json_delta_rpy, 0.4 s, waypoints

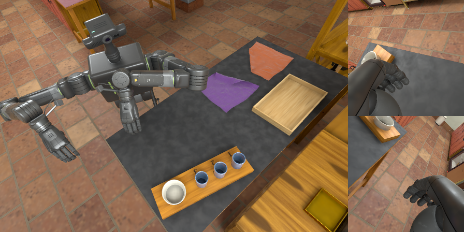R 414 -282 176, -1 1 -100, 89 45 0, 69, tips 15 5 125, 21 89 126, 4 89 125, -12 90 122, -28 91 108. L 379 -5 180, -14 4 -99, -96 24 14, 59, tips 15 -10 125, 21 -84 125, 4 -84 126, -13 -85 122, -28 -87 109. Base. Camera 914 119 892, -58 8 -81, 28 96 -10

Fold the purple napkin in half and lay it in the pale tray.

{"right": {"position": {"x": -1.5, "y": 3.8, "z": 1.7}, "rotation": {"roll": -0.2, "pitch": -0.1, "yaw": 0.1}, "thumb": {"thumb_x": 0.1, "thumb_y": -0.3, "thumb_z": 0.0}, "index": {"index_x": 0.0, "index_y": -0.5, "index_z": 0.2}, "middle": {"middle_x": 0.0, "middle_y": 0.5, "middle_z": 0.0}, "ring": {"ring_x": 0.0, "ring_y": -0.2, "ring_z": 0.0}, "little": {"little_x": 0.0, "little_y": 0.1, "little_z": 0.0}}, "left": {"position": {"x": -1.0, "y": 3.9, "z": 0.6}, "rotation": {"roll": -0.2, "pitch": -0.1, "yaw": 0.0}, "grip": 0.62, "thumb": {"thumb_x": 0.1, "thumb_y": 0.3, "thumb_z": 0.0}, "index": {"index_x": 0.0, "index_y": -0.2, "index_z": 0.0}, "middle": {"middle_x": 0.0, "middle_y": -0.2, "middle_z": 0.0}, "ring": {"ring_x": 0.0, "ring_y": 0.6, "ring_z": 0.0}, "little": {"little_x": 0.1, "little_y": -0.6, "little_z": 0.2}}, "base": {"forward": -19.2, "left": 51.2, "turn_left": 2.3}}
